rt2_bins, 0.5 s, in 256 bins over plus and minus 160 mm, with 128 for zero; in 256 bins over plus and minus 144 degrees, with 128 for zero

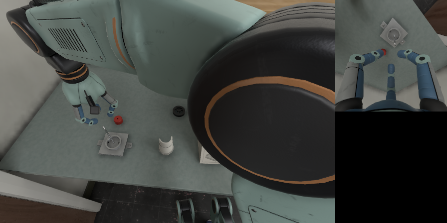R 350 389 989, 1 0 -100, 0 100 0, 36, tips 0 -28 147, 22 13 146, -22 12 147. Base. Camera 62 204 1365, 60 -4 -80, -8 -100 0

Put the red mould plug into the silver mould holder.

0 182 123 55 128 128 124 155 128 128 128 128 128 128 128 128 128 128 128 128
